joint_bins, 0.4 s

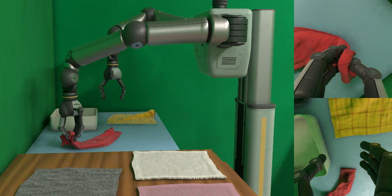R joints 116 47 -128 107 -67 11 -29, 514 -291 150, 0 1 -100, -100 7 0, 71, tips 0 -45 145, 23 43 147, 0 43 147, -23 44 146. L joints 90 3 -124 43 -66 26 -17, 674 121 51, -3 -1 -100, 88 47 -3, 6, tips 0 12 146, 23 -2 147, 0 -12 148, -23 -4 147. Torso joints 719. Base. Camera 502 1581 425, -9 -98 -15, -100 9 0

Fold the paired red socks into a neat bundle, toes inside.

128 128 128 128 128 128 128 143 128 128 128 128 128 128 128 128 128 128 128 128 144 145 162 183 106 98 188 0 128 122 124 128 131 126 128 132 126 128 131 127 128 128 128 128
